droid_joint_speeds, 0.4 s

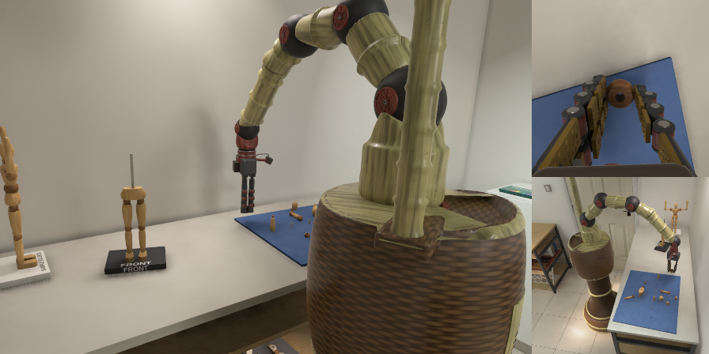R joints 29 44 39 54 0 42 -77, 644 -341 900, 0 0 -100, 74 -67 1, 30. Torso joints 377. Base. Camera -144 776 1341, 52 -82 -24, -84 -54 3

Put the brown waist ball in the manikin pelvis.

[-0.27, -0.36, 0.04, 0.26, 0.00, 0.05, 0.27, 1.00, 0.000, 0.000, 0.000, 0.000]
